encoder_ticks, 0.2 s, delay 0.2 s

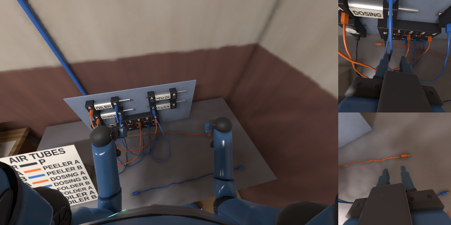R joints 0 4 117 0 -96 0, 527 -216 916, 43 0 -90, 0 -100 0, 32. L joints 9 -6 142 1 -100 0, 450 270 998, 57 8 -82, 14 -99 0, 31. Torso joints 682. Base. Camera 106 3 1601, 62 3 -78, 4 -100 0
2048,2090,3384,2047,959,2048,32,2146,1975,3660,2055,907,2044,31,682,0,0,2048

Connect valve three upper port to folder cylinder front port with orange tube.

2028,2101,3367,1996,961,2146,32,2145,1975,3661,2054,907,2044,31,682,0,0,2048
